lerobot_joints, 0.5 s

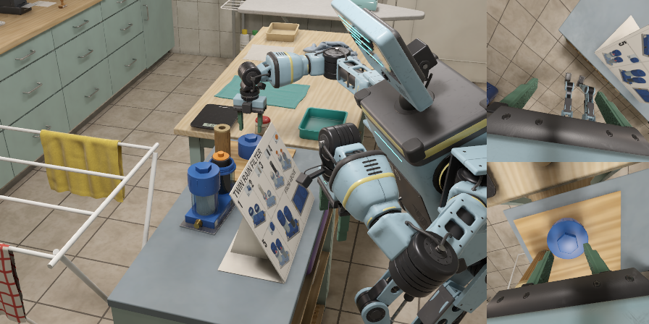R joints 110 90 -87 93 -90 87 -58, 395 -601 919, -1 1 -100, -87 50 1, 58. L joints 118 46 -63 124 107 -112 81, 383 199 1082, 0 0 -100, 0 -100 0, 110. Torso joints 413. Base. Camera 802 1201 1876, -18 -84 -51, -98 21 -1
{"right_j1.pos": 109.7, "right_j2.pos": 90.4, "right_j3.pos": -86.8, "right_j4.pos": 92.7, "right_j5.pos": -89.6, "right_j6.pos": 87.4, "right_j7.pos": -57.8, "right_grip.pos": 53, "left_j1.pos": 117.6, "left_j2.pos": 46.1, "left_j3.pos": -63.4, "left_j4.pos": 123.7, "left_j5.pos": 107.1, "left_j6.pos": -112.0, "left_j7.pos": 81.2, "left_grip.pos": 100, "t1.pos": 413.1, "forward.pos": 0.0, "left.pos": 0.0, "turn_left.pos": 0.0}

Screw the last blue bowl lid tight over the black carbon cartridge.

{"right_j1.pos": 108.3, "right_j2.pos": 90.5, "right_j3.pos": -87.6, "right_j4.pos": 92.1, "right_j5.pos": -89.5, "right_j6.pos": 85.4, "right_j7.pos": -59.3, "right_grip.pos": 53, "left_j1.pos": 117.6, "left_j2.pos": 46.1, "left_j3.pos": -63.4, "left_j4.pos": 123.7, "left_j5.pos": 107.1, "left_j6.pos": -112.0, "left_j7.pos": 81.2, "left_grip.pos": 100, "t1.pos": 413.2, "forward.pos": 0.0, "left.pos": -0.1, "turn_left.pos": 0.0}
